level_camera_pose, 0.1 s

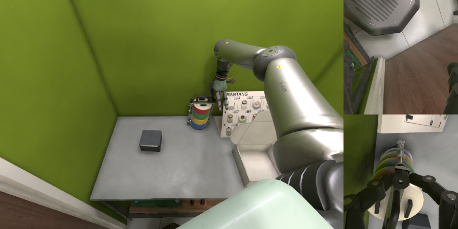R 259 547 656, 0 100 -1, 30 -1 -95, 20, tips 0 -20 144, 23 95 135, 0 18 146, -23 99 132. L -225 782 -62, 9 98 -20, -52 -12 -85, 126, tips 0 76 145, 23 -74 147, 0 -74 147, -23 -74 147. Base. Head -24 46. Camera 1598, 0 72 70, 100 0 0
R565637414500600499530499405020t500500500i500500500m500500500r500500500 L444696235509598480448488415126t500500500i500500500m500500500r500500500 B500500500 E500500

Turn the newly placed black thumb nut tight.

R565637414500600499493500400005t500513495i500496503m500482492r500493506
